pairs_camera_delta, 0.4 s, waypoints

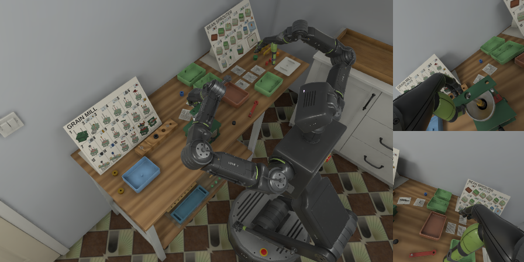R 339 -369 1459, -18 69 70, -62 -63 47, 96, tips 15 -12 123, 21 106 124, 4 106 125, -13 107 122, -28 104 102. L 12 -116 1356, 2 57 82, 74 55 -40, 23, tips 16 -28 124, 24 -66 125, 7 -66 125, -11 -43 56, -22 -42 51. Base. Camera 1287, -1 -59 -81

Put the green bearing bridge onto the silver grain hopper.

R: position x=+0 y=+0 z=+0 | L: position x=+0 y=+16 z=+21 rotation rx=+0.1 ry=+0.0 rz=-0.1 grip=-15 thumb thumb_x=+2 thumb_y=-20 thumb_z=-6 index index_x=-2 index_y=+9 index_z=-2 middle middle_x=-1 middle_y=+10 middle_z=-3 ring ring_x=+0 ring_y=+0 ring_z=+0 little little_x=+1 little_y=+0 little_z=+0 | base forward=+0 left=+0 turn_left=+0.0
